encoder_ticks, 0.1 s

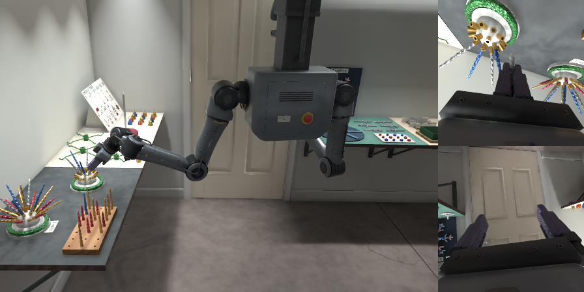R joints -6 4 -9 126 -3 -69 4, 522 -183 912, 77 10 -63, -16 99 -3, 94. L joints 2 15 95 106 -54 -74 47, 119 801 905, 21 66 -73, -98 14 -16, 9. Torso joints 387. Base. Camera -1327 516 1594, 91 -17 -39, -17 -99 3
1985,2098,1950,3482,2018,1267,2091,94,2072,2218,3134,3258,1433,1206,2582,9,387,0,0,2048

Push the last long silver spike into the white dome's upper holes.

1984,2097,1951,3482,2016,1267,2091,94,2079,2207,3085,3269,1462,1214,2590,0,387,0,0,2048
